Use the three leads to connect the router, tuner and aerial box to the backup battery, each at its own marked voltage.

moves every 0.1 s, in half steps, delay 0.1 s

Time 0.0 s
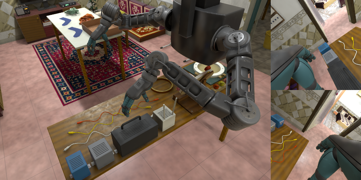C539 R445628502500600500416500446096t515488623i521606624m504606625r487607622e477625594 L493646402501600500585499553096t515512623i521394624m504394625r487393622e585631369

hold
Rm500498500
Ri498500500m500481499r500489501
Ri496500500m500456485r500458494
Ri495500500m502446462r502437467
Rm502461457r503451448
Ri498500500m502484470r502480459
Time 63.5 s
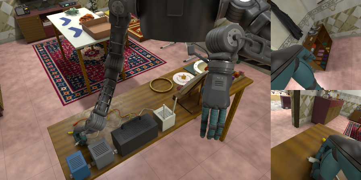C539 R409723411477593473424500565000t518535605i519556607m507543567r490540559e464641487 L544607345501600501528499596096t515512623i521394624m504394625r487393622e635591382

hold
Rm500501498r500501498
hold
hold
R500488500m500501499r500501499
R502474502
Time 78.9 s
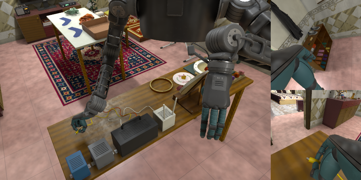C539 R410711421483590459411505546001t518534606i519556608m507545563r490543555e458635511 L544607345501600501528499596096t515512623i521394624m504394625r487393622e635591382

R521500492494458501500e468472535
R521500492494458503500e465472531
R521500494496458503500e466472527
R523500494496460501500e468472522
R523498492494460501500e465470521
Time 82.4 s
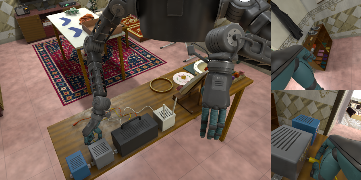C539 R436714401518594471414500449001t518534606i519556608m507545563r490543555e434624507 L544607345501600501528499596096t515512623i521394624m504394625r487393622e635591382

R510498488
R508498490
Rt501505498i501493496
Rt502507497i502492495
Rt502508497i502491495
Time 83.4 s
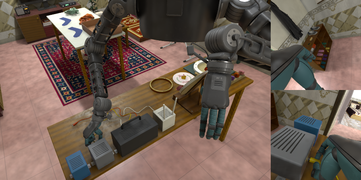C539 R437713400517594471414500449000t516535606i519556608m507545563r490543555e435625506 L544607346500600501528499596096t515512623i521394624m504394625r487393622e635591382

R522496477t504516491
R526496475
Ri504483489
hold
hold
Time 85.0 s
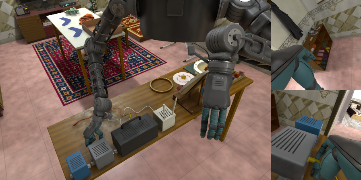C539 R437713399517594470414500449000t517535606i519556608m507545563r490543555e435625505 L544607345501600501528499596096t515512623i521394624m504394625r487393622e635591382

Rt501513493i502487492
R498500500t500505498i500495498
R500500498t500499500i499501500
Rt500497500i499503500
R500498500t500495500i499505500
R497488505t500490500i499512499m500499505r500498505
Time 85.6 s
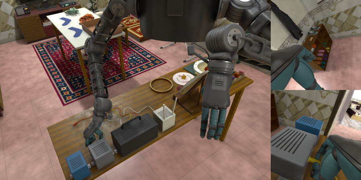C539 R437713399517594471414500449002t517534606i518557608m507545563r490543555e435625505 L544607345501600501528499596096t515512623i521394624m504394625r487393622e635591382

R492474512500502500500i499510499m500499506r500499505
R481470526500512500500t500497500i499506499m500500506r500499505
R473474538500524500500i500501500m499500506r500499506
R470484544500534500500m499500505e506492531
R468490547498540500500m500500504
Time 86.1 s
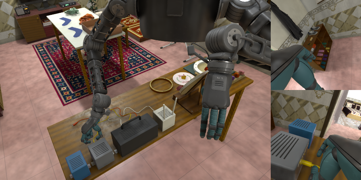C539 R434708404515594469410500456016t517525606i517568607m507544570r490541562e433622510 L544607345501600501528499596096t515512623i521394624m504394625r487393622e635591382

R464496548498542500500m500500502r500500502
R465498550500540500500r500500501
R464500548500540500500
R466498545500540500500e522504518
R466500547500542500500e521506514
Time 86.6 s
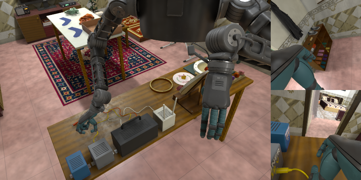C539 R424707416504594465401500489015t517526606i517568608m506544574r490540566e438622517 L544607345501600501528499596096t515512623i521394624m504394625r487393622e635591382

R466500547500542502500e521506514
R464500548500540502500
R464500546500540500500
R464504546498542500500
R466508547498542500500
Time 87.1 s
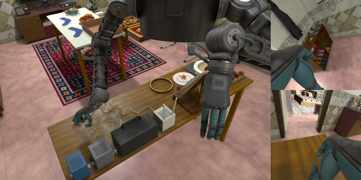C539 R415707428491594466403500525015t517526606i517568608m506544574r490540566e444624521 L544607345501600501528499596096t515512623i521394624m504394625r487393622e635591382

R466514547500540500500
R464520548500540500500e519514492
R464528546500540502500e518516486
R466532545500540502500e519518484
R473530538500534500500
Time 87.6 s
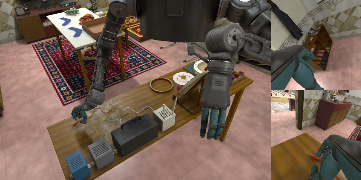C539 R405711440479593471418500558015t517526606i517568608m506544574r490540566e450627520 L544607345501600501528499596096t515512623i521394624m504394625r487393622e635591382

R479522526500526500500
R488512514500514500500
R495504505
hold
hold
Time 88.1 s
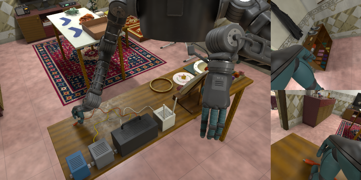C539 R401716446474593475431500572015t517526606i517568608m506544574r490540566e453630518 L544607345501600501528499596096t515512623i521394624m504394625r487393622e635591382

R489508496500492500500
R480518494500486500500
R481524496500488500500
R489526496500492500500
R498526498
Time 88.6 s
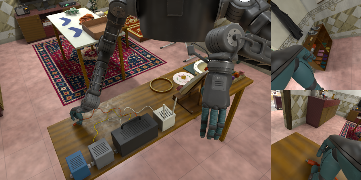C539 R398719445476593473426500567015t517526606i517568608m506544574r490540566e451630516 L544607345501600501528499596096t515512623i521394624m504394625r487393622e635591382

R500522500
R500514500
hold
hold
Rt500505500i500495500
hold
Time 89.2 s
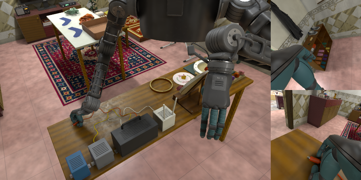C539 R397723445476593473425500566015t517526606i517568608m506544574r490540566e451631515 L544607345501600501528499596096t515512623i521394624m504394625r487393622e635591382

Ri500495500
Ri500495500
Ri501495500
Rt500502500i501495500
Rt500503500i500495500
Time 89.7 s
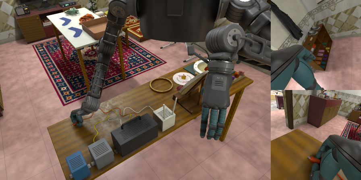C539 R397723445476593473425500566006t517531606i518560608m506544574r490540566e451631515 L544607345501600501528499596096t515512623i521394624m504394625r487393622e635591382

Rt500504500i500495500
Ri500495500
Rt500501500i500498499
Rt501505497i501494496m500500498r500500498
Rt501510495i502491494m500500497r500500497
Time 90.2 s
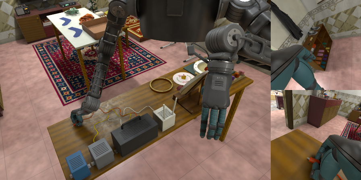C539 R397723445476593473425500566002t518533606i518557608m506544574r490540566e451631515 L544607345501600501528499596096t515512623i521394624m504394625r487393622e635591382

Rt501508496i502492495m500500497r500500497
Rt500504499i501496498m500500497r500500497
Rt500502499i500497498m500500497r500500497
Rm500500497r500500497
Rm500500497r500500497
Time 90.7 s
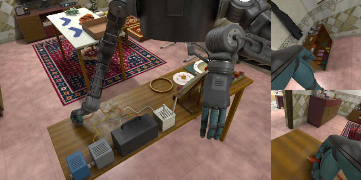C539 R397723445476593473425500566000t518535606i519557607m506544569r490540561e451631515 L544607345501600501528499596096t515512623i521394624m504394625r487393622e635591382

Rm500500497r500501497
hold
R500494500m500500497r500501498
R500482500
R499470494500494500500e486488513
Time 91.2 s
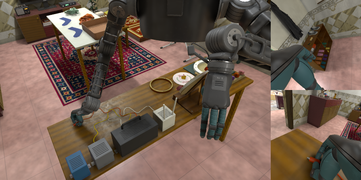C539 R398722445476593473425500566001t518535605i519557607m506544564r490542557e451631516 L544607345501600501528499596096t515512623i521394624m504394625r487393622e635591382

R501462482500486500500m500501499r499501499e479482516
R502462467500476500500e474480513
R504468458502468500500
R503476453502462500500
R501482451500460500500
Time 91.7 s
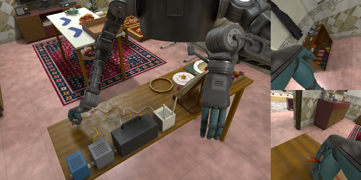C539 R398715440480594470416500554001t518535605i519557607m506545563r489543556e447627518 L544607345501600501528499596096t515512623i521394624m504394625r487393622e635591382

R501486453500462500500
R503490453500462500500
R503494451500462500500e466484490
R501498453500462500500e465482486
R501500453500462500500e466484484
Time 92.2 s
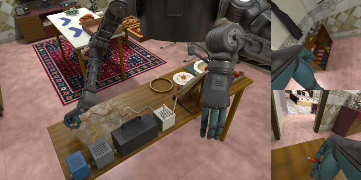C539 R399711427491594466403499523001t518535605i519557607m506545563r489543556e439623517 L544607345501600501528499596096t515512623i521394624m504394625r487393622e635591382

R503500453500462498500
R503500453500462498500
R501498451500462500500t500503498i501495498
R501498451500462500500i501496498
R503496451500462500500t500502499
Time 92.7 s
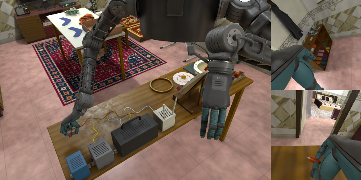C539 R400711414504594465401499486001t518535605i519557607m506545563r489543556e430619511 L544607345501600501528499596096t515512623i521394624m504394625r487393622e635591382

R503494453500462500500t500503499i501495498
R503494453502462500500t500502499i500496498
R505496450502464500500
R510504447500468500500i501496498
R515512452500478498500
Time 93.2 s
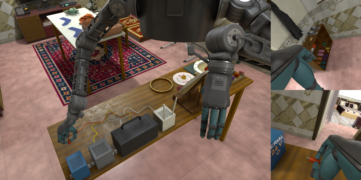C539 R402710402514594469409500458001t518535606i519557608m506545563r489543556e424616504 L544607345501600501528499596096t515512623i521394624m504394625r487393622e635591382

R517516462500490498500
R512512477
R506508491
hold
hold
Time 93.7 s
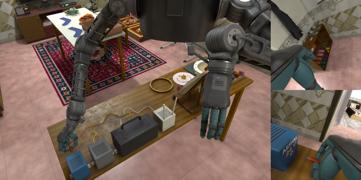C539 R405713394518594470414500449001t518535606i519557608m506545563r489543556e425619498 L544607345501600501528499596096t515512623i521394624m504394625r487393622e635591382

hold
R506500491500498500500
R514502479500496502500e501504484
R521502470500496502500t500504498i500494498
R522502467502496502500
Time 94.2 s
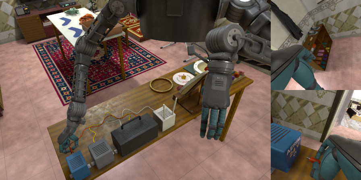C539 R407713391518594471415500447001t518535606i519557608m506545563r489543556e425620495 L544607345501600501528499596096t515512623i521394624m504394625r487393622e635591382

R519502472
R516500477
R511500484
R510498486
R510498486
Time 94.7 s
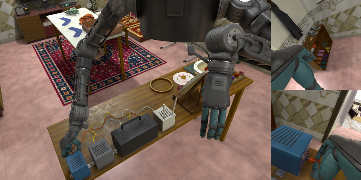C539 R411714386518594472416500446001t518535606i518556608m506545563r489543556e427622491 L544607345501600501528499596096t515512623i521394624m504394625r487393622e635591382

R510500488
R508500490t501505498i501494496
R509500492t501506498i501492496
Rt502507497i502491495
Rt502508496
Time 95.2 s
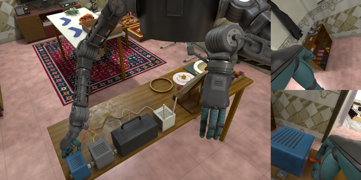C539 R411714385517594472415500447000t517535606i519556608m506545563r489543556e428623490 L544607346501600501528499596096t515512623i521394624m504394625r487393622e635591382

Rt502511494i502488493
R512498490t503516492i503484490
R517498484t503516492i502483489
R523498479i501483488
R524498477
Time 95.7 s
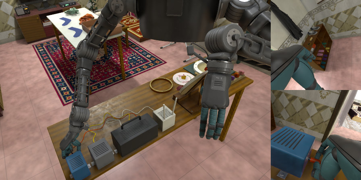C539 R412713384517595473415500447000t516536605i518556608m506545563r489543556e428623489 L544607346500600501528499596096t515512623i521394624m504394625r487393622e635591382

R526498475
R528498474
R528498474
hold
R526498477
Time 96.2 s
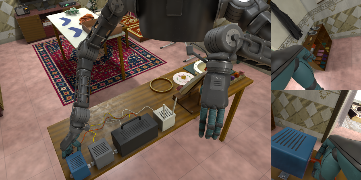C539 R412713383516595473415500447000t515536605i518556608m506545563r489543556e429624489 L543607346500600501528499596096t515512623i521394624m504394625r487393622e635591382

hold
hold
R528500476
R530502474
hold
hold
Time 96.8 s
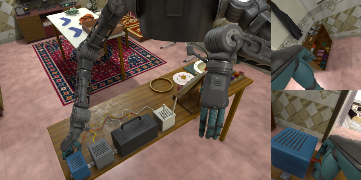C539 R413714382517595473415500447000t515536605i518556608m506545563r489543556e429624488 L544607346500600501528499596096t515512623i521394624m504394625r487393622e635591382

hold
hold
R518498486
R509498492
R504500497
R498500502
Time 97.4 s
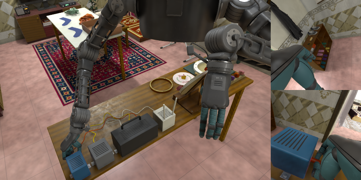C539 R412714383517594472415500447000t516536605i519556608m506545563r489543556e429624489 L544607346500600501528499596096t515512623i521394624m504394625r487393622e635591382

R499500504
R499500504t502516490
Rt502514491i504485490r500501500
Rt502516490i504484489
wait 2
R500500502t501508496i502491495
R500500500t500499500i500499500
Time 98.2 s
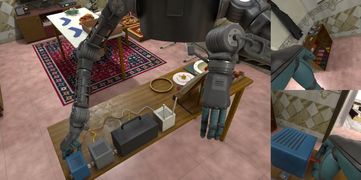C539 R412714383518594472416500446000t517536606i519556608m506545563r489544556e428623489 L544607345501600501528499596096t515512623i521394624m504394625r487393622e635591382

Rt500498500i500502500
R500498500t500496500i499504500
R499488504t499491500i498512499m500499503r500499502
R494472511t498480504i497524500m500500506r501498506
R486452521t496482506i497521505m500500506r501497506e466464527
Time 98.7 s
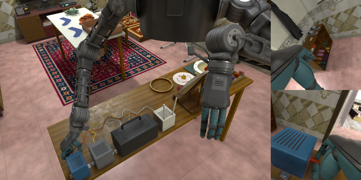C539 R412712383518594472416500446012t517528606i517566608m506544565r489543557e427622491 L544607345501600501528499596096t515512623i521394624m504394625r487393622e635591382

R479438528t498488505m500500506r500498506e456448535
R472420536i500503503m500499505r500499504e447434545
R472410544t501498501i500500501m500499504r500500503e444420549
R472408546t500499500r500500502e445408545
R475414541t501500500e452404536
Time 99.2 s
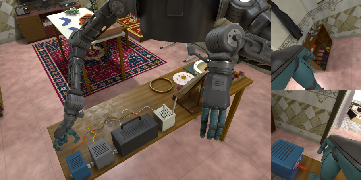C539 R406694392517594472416500447036t515511612i515583613m506543573r490540565e414604502 L544607345501600501528499596096t515512623i521394624m504394625r487393622e635591382

R481434530e464420523
R490456520
R496480509
R498494502
hold
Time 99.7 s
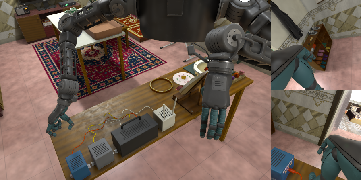C539 R403681398518594472416500446036t515512612i515582613m506543574r490540566e409592505 L544607345501600501528499596096t515512623i521394624m504394625r487393622e635591382

hold
hold
R500500500
hold
hold
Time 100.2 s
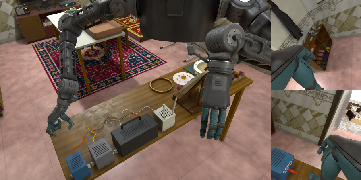C539 R403681398518594472416500446036t515512612i515582613m506543574r490540566e409592505 L544607345501600501528499596096t515512623i521394624m504394625r487393622e635591382

hold
hold
hold
hold
hold
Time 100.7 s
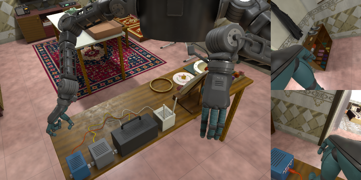C539 R403681398518594472416500446036t515512612i515582613m506543574r490540566e409592505 L544607345501600501528499596096t515512623i521394624m504394625r487393622e635591382

done
